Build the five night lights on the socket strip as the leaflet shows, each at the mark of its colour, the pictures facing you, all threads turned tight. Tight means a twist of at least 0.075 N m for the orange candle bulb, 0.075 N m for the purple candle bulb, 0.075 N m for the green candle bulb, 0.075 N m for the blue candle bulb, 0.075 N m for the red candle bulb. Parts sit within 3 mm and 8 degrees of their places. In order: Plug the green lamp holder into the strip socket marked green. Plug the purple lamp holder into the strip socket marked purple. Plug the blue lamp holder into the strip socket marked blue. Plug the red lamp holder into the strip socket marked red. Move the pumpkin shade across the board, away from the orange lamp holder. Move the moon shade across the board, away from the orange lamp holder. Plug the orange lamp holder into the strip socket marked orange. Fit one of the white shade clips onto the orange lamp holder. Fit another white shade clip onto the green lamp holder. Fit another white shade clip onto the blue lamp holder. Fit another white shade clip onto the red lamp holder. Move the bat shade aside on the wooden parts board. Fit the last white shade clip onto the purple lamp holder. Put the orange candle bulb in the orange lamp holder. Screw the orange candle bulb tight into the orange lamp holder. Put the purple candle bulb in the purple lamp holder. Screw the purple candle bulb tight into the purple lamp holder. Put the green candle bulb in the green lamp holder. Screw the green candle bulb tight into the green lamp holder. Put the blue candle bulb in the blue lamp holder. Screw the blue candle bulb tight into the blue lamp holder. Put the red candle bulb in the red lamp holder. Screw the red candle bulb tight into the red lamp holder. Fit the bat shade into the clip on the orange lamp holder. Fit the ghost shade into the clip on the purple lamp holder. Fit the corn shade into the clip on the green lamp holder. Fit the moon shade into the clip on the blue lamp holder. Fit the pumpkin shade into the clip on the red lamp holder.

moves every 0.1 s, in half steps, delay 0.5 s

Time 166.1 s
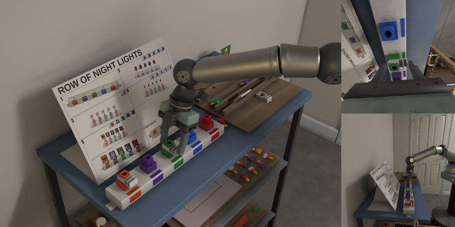C537 R500693464482596481572500431060e597617454

R543456544507474502496
R560466560510466503500
R573476572511462502500
R578488579513460499500
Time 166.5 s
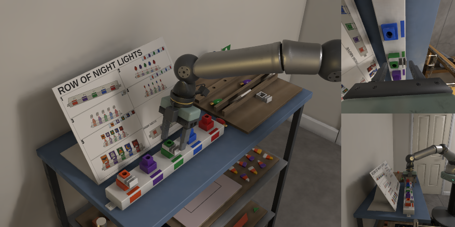C537 R501690464482597481573500432060e598615454

R581496580513460499496e533454519
R581500582510462498500
R581500582508464499500
R580504585508464499500
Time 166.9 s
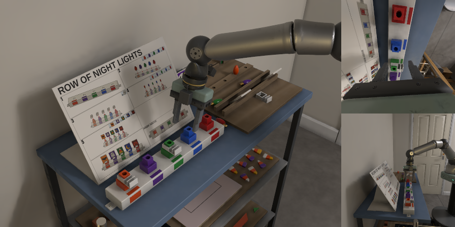C537 R512680476484597484586505449056e604604457

R581506580510464498496
R581508582510464498500
R581510582507464497500
R581514582507464497500
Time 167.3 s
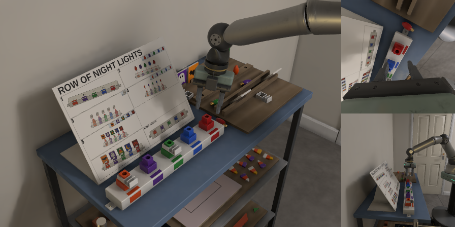C537 R530679494488599488597509478052e612592461

R581516580507464497496
R578518579507462497500
R576522580507462497500
R571528573507462495500
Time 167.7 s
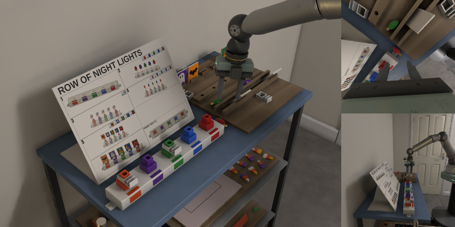C537 R546681510491599491600509502048e620585469

R567532566507462495497
R555534554505468496500
R542532542504474499500
R526528528504480499500
